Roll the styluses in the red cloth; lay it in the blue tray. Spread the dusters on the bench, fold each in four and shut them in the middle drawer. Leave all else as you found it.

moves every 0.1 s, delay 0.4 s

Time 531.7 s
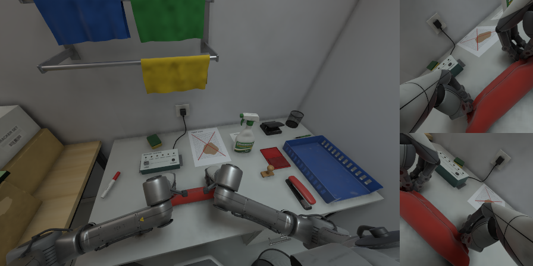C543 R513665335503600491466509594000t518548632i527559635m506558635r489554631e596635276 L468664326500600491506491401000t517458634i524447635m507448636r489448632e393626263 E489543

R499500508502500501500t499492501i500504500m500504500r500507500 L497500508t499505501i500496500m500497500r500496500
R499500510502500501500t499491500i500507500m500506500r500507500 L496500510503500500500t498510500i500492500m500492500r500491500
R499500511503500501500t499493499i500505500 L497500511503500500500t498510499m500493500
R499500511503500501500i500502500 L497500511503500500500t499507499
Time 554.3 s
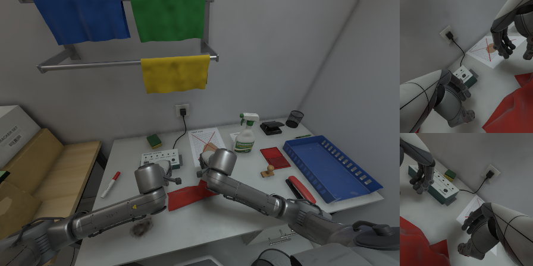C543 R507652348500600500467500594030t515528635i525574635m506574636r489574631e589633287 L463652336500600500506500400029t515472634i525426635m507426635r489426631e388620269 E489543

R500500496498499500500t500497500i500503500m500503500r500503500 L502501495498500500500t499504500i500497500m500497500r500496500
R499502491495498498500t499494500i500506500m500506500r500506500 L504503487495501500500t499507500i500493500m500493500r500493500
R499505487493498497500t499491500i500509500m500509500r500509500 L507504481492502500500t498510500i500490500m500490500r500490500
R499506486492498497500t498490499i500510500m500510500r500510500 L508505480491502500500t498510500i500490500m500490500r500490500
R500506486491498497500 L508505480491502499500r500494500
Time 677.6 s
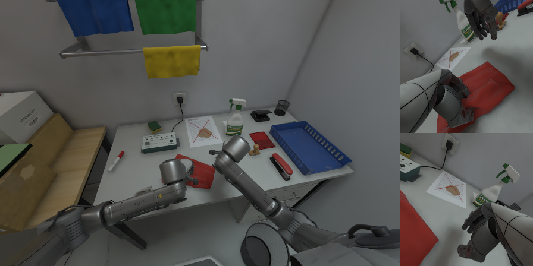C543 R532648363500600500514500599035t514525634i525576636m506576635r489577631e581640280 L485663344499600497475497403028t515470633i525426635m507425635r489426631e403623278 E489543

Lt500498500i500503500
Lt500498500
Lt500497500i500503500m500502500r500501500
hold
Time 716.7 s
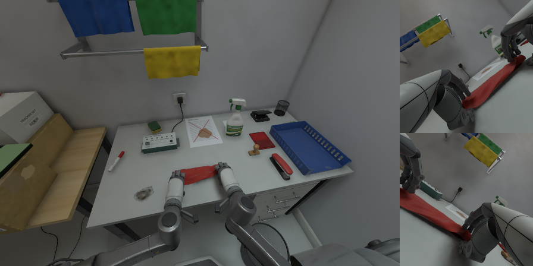C543 R523664349487580558484441579030t516531631i524577636m506577635r489577631e587643231 L477664338499581559503559420030t516470631i525423635m506423635r488423631e401637248 E489543

R504494500488500497500t496476501 L498492498488500500500t499507502
R503493499488500497500 L498489498488500500500e499495513
R503492499487500497500t498488500 L498488498488500500500t500501500
R502492499490500497500t499497500 L499491499490500500500t500499500
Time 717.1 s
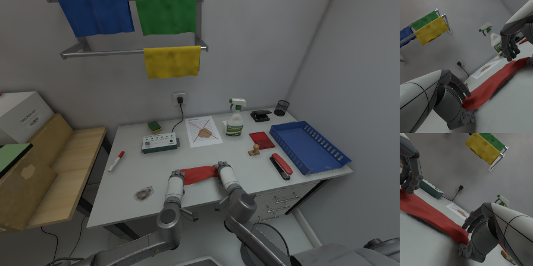C543 R524663349488584553484446583037t514525633i524578636m506578635r489579631e590643236 L477663338499584554503554416032t515473632i525425635m506423635r488423631e401637249 E489543

R501494499t502514500 L500495499
Rt503518500 Lt500499500
R500498499t503516500
hold
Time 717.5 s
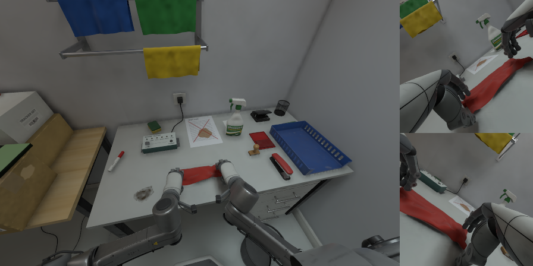C543 R525660348492592538482462591059t511503634i524579636m506579635r489579631e595641246 L476660336499592539503539408041t514479634i525422635m506421635r488421631e400635252 E489543

hold
R498495508493499499500 L497495507493499500500
R497491515487498497500 L495491515486499500500
R495488520483497496500 L495488520483499499500
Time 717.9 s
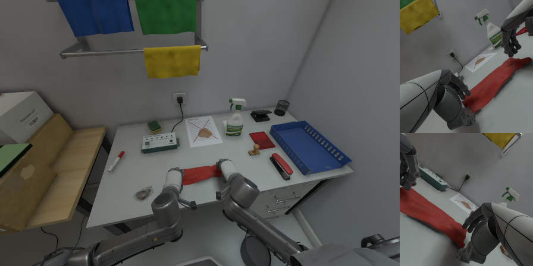C543 R526659348493594533481466592043t513519635i524579636m506579635r489579631e595641249 L476659336499594534503534406040t514478634i525422635m506421635r488421631e400635254 E489543

R495489520483498495500 L495488520483499499500
R495487519483498495500 L494487519483499499500e506484534
R496487518483498496500 L494487518483499500500e506483535
R495487518483497496500 L494488519483499500500e508483533
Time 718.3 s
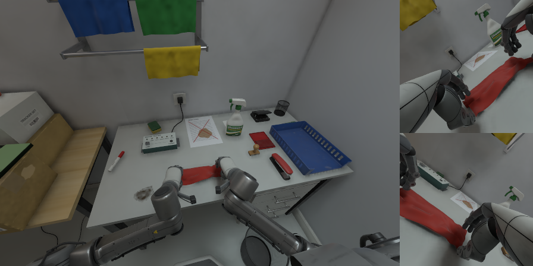C543 R525658351494597525480474594040t514522635i524579636m506579635r489579631e595640258 L475658339499597526504526403040t514477634i525422635m506421635r488421631e401634258 E489543

R496489518485497496500 L495489518484499499500e509485530
R497492511490498497500e492488531 L497492511490499499500e506489519
R499496503
hold
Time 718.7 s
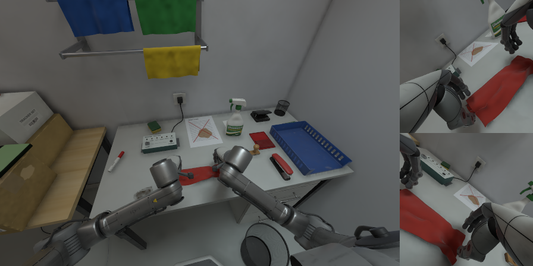C543 R523654357500600501476499597040t514522635i524579636m506579635r489579631e591636278 L473654346500600501505501400040t514477634i525422635m506421635r488421631e404628271 E489543

hold
hold
L499500500
R499500500
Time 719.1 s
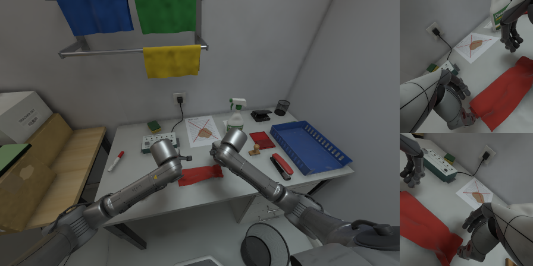C543 R523651361504599486473515595040t514522635i524579636m506579635r489579631e588632290 L472651349502599486506486401040t514477634i525422635m506421635r488421631e406624278 E489543

L499499500
R500499500
hold
hold
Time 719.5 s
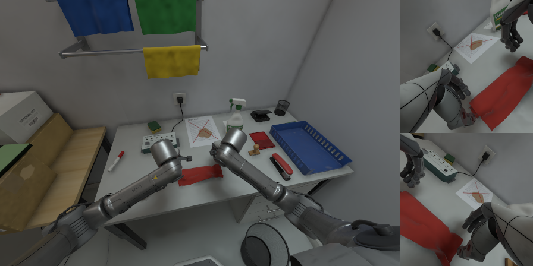C543 R522651362504599486473514595040t514522635i524579636m506579635r489579631e588632291 L472651350501599486507486401040t514477634i525422635m506421635r488421631e406624278 E489543

hold
R508498500501501500500t500498500i500503500m500503500r500503500 L507500499501499500500t501497500i500503500m500503500r500504500
R516498501t499496500i500505500m500505500r500505500 L514500500t501493500i500507500m500506500r500507500
R522498502502502501500 L519500501502498501500t502490500i500510500m500509500r500510500
R522497502 L519500501503498501500t500499500i500501500m500501500r500505500
R521497502502502500500 L518501500503498500500t500492498i499504499m500502499r500505500
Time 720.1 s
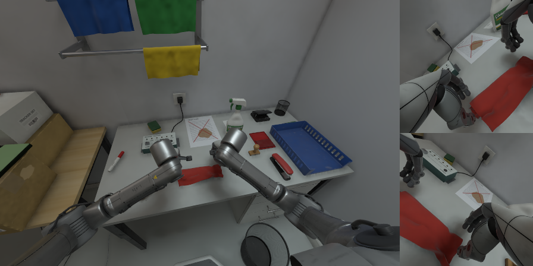C543 R522651362504599486473514595040t514522635i524579636m506579635r489579631e588632291 L471651350501599486507486401040t514477634i525422635m506421635r488421631e406624278 E489543

R520497502 L518500500502498500500t500501500i500502500m500501500r500502500
R520497502502502500500 L518500501502498500500t500497500i500504500m500504500r500503500
R521496502 L518500501502498500500t500499501i500503501m500503501
R521497502502502501500 L518500501503498500500t500497500i500502500m500504500e513499506
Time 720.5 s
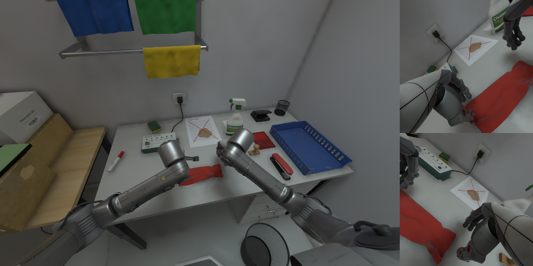C543 R530650363503599488475512596048t513519635i524584636m506584635r489584631e593631288 L478651351501599489509489401024t515470634i525430635m506428635r488430632e412625280 E489543

R521497502 L518500501503498500500t501491497i499506498m500502499e509494510
R520497502502501500500 L518500500502498500500t500500501i500500499m500501500e506490514
R519497502502502500500 L516501500502498500500t500498500i500501500e508493511
R512498501 L513505501t500493498i500504499m500502499e509498505
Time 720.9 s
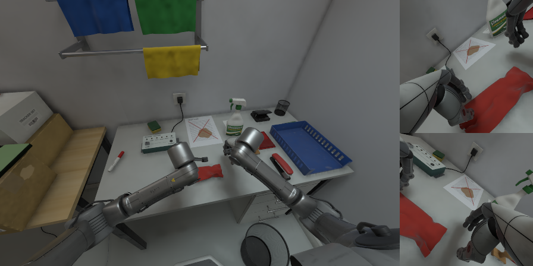C543 R538649364502600491478510597049t513519635i524584636m506584635r489584631e598630285 L485652351501600491512491401020t516468634i525432635m506431635r488433632e418626282 E489543

L510510500t500501500i500499501m500501500e508502500
L507513501e507502499
L507514501
L507514501
